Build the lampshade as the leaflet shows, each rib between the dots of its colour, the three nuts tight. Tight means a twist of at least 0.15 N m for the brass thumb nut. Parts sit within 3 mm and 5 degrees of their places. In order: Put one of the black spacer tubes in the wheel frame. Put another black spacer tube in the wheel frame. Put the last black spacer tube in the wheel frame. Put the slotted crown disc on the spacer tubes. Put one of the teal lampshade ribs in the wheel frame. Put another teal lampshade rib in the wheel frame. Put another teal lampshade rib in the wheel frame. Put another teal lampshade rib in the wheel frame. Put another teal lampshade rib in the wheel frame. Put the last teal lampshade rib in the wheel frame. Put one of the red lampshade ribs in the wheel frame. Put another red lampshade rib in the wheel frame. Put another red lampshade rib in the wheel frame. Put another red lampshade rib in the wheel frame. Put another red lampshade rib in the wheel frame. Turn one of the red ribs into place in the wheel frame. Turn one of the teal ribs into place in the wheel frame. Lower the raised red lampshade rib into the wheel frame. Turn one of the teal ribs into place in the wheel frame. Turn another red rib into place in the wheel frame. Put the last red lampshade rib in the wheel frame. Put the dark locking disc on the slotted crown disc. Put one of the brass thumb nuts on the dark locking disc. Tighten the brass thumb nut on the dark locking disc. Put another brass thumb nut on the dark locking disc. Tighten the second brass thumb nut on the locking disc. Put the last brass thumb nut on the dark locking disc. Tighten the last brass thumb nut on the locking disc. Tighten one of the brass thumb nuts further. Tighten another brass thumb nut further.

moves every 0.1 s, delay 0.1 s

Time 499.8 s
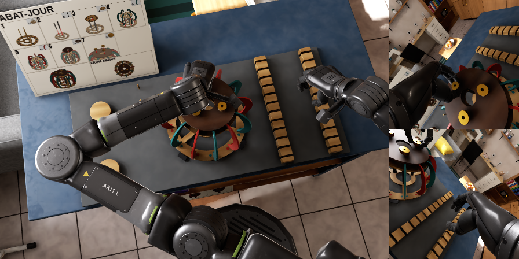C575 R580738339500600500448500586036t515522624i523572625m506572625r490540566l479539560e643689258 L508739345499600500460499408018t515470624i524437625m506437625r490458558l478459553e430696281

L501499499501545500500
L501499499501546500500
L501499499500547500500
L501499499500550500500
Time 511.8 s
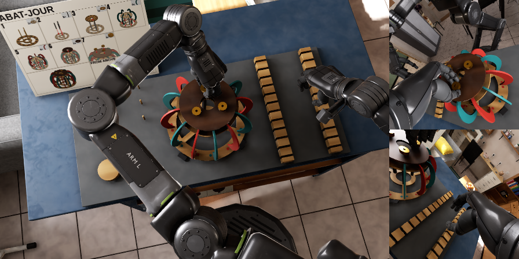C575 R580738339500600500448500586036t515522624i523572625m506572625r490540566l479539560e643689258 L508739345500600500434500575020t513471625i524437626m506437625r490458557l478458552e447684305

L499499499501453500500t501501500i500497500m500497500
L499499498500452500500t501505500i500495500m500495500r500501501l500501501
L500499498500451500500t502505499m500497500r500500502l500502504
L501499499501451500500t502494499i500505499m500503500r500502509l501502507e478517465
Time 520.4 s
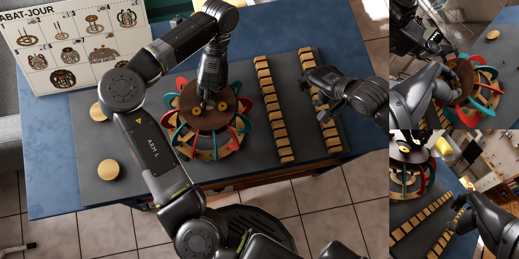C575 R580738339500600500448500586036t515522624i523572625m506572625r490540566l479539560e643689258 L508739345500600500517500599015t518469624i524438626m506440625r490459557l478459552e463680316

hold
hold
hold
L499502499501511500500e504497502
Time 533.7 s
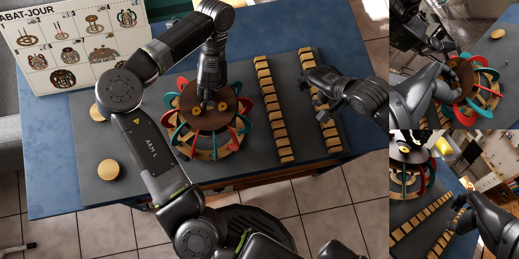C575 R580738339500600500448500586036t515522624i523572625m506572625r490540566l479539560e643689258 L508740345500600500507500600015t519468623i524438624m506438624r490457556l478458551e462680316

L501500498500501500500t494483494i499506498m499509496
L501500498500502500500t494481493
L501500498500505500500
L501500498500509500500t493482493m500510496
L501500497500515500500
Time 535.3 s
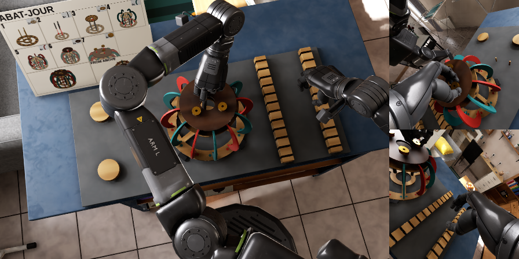C575 R580738339500600500448500586036t515522624i523572625m506572625r490540566l479539560e643689258 L508740345500600501530499595015t519468624i524439624m505438624r490457556l478458551e464679317

L501497498t499501500i500498500m500498500
L501492498t498501500i500498500m500498500
L501486498500499500500t499502500i500497500m500497500e499493498
L500482495500494500500t497506500i500494501m500494501r500500503l500501503
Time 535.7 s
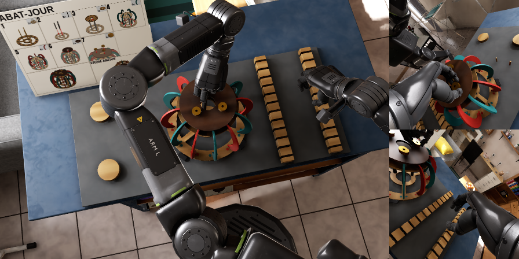C575 R580738339500600500448500586036t515522624i523572625m506572625r490540566l479539560e643689258 L508738345500600501530500595020t520471624i524437624m505436624r490457556l478458551e464678317

L498482492500488500500t497507500i500494501m501494501r500501504
L496489489500481500500t497505500i500495501r500502507l501502506
L495495486500476500500t498502500l501501503
L495498485500474500500r500500503
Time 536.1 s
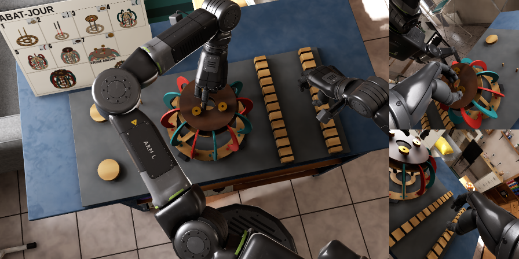C575 R580738339500600500448500586036t515522624i523572625m506572625r490540566l479539560e643689258 L507732342500600500510500599033t516477624i524430625m506430625r490459562l478460556e458678313

L496498484500474500500i500499500m500499500r500500502l500500502
L496499484500474500500t499500500r500500502
L496499484500473499500r500500502
L495498485500473499500l500500501
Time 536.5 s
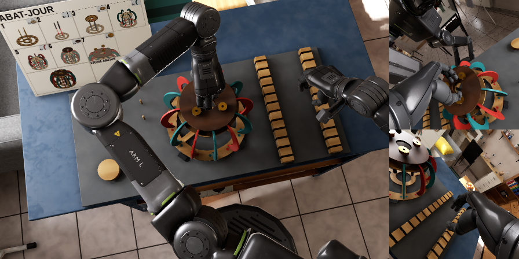C575 R580738339500600500448500586036t515522624i523572625m506572625r490540566l479539560e643689258 L505732336499600500472499596034t515478624i524429625m506429625r490459565l478460558e448683305

L495498484500473500500r500500501l501500501
L495499484500474500500
L496500485500475500500
L497506489500482499500l500501501
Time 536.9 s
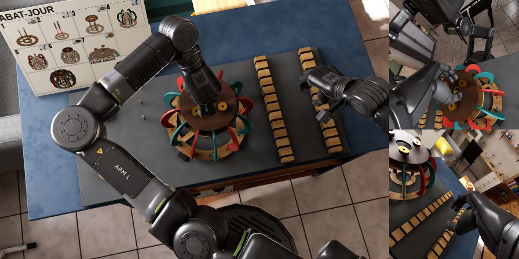C575 R580738339500600500448500586036t515522624i523572625m506572625r490540566l479539560e643689258 L502732330500600501438499578034t515478624i524429625m506428625r490459566l479460559e438689295

L499512493500490499500
L500515497500496500500
L500514499
L500509499
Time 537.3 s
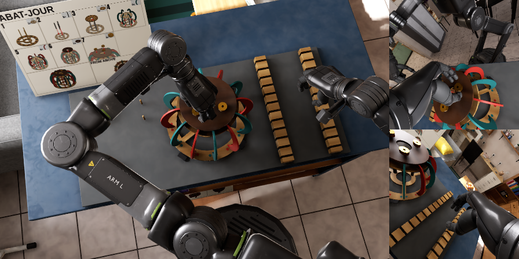C575 R580738339500600500448500586036t515522624i523572625m506572625r490540566l479539560e643689258 L502738328500600500427500569034t515478624i524429625m506428625r490459566l478461560e436691291

hold
hold
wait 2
Lt500496500i500504500m500505500
L500499499
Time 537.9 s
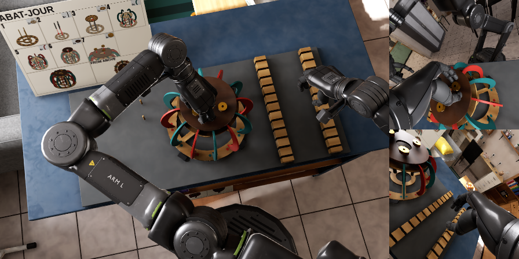C575 R580738339500600500448500586036t515522624i523572625m506572625r490540566l479539560e643689258 L502739328500600500428500569034t515478624i524429625m506429625r490459566l478461560e435691291

Lt500496500i500504500m500505500
Lt500497500i500505500m500505500
Lt500497500m500505500
Lt500497500i500505500m500505500
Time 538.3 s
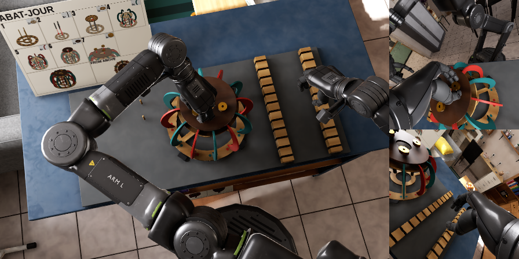C575 R580738339500600500448500586036t515522624i523572625m506572625r490540566l479539560e643689258 L502739328500600500428500569022t515473624i524435625m506436626r490459566l478461560e435691291

Lt500496500i500505500m500501500
Lt500501500i500505500
Lt500496499i499501499m500503498
Lt501489497i499504498m500507497r500500498l501499498
L500499499t501485496i499506498m500509497r500500497
Lm500508497l501500497
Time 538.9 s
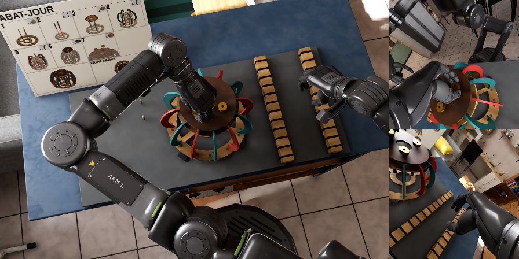C575 R580738339500600500448500586036t515522624i523572625m506572625r490540566l479539560e643689258 L502739328500600500428500569017t515470624i524439625m506438625r490459564l479461558e435691291

Lr500500497l501500497
Li498506498m500508497r500500497
Lr500500497l500500498
Lt502486496i498507498m499509497r500500497l500500498
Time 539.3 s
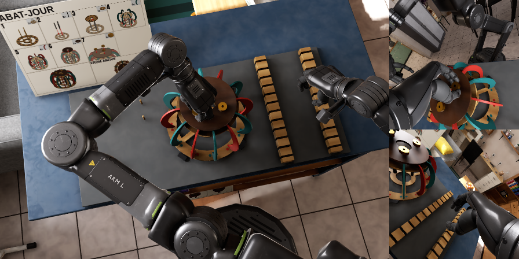C575 R580738339500600500448500586036t515522624i523572625m506572625r490540566l479539560e643689258 L502739328500600500428500569017t515470624i524439625m507438625r490460561l479461555e435691291

Ll500500498
L500499499t502485496r500499497l500499498
L500500499500501500500t502484495i499508497m500509496l500499498
L500500499500503500500t503482494i499509497m500510496r500499498
L500501499500509500500r500499499l500499499
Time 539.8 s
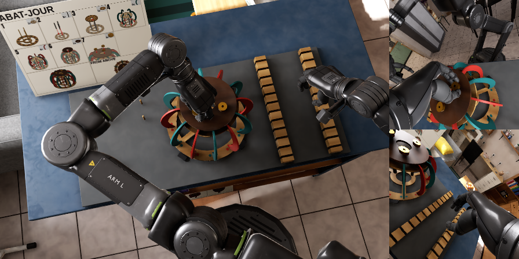C575 R580738339500600500448500586036t515522624i523572625m506572625r490540566l479539560e643689258 L502739328500600500428500570016t515470624i524439625m506438625r490459557l479460552e436691292

L500501499500519500500t503482494m500510496r500499499
L500501498500526501500t502482494l500499499
L500501498500529501500e516489519
L500501498500523501500t498482494r499499499
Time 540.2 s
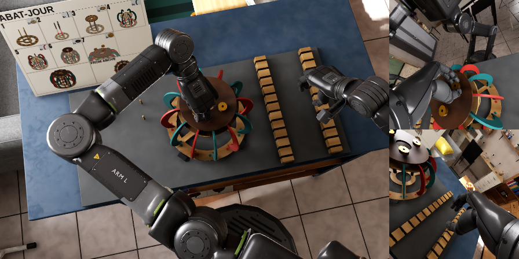C575 R580738339500600500448500586036t515522624i523572625m506572625r490540566l479539560e643689258 L502739328500600500450500587015t519469624i524439625m505439625r490458556l478459551e441687298

L499501498500513500500
L498501498500504500500t495482494m500507497
hold
L499501498
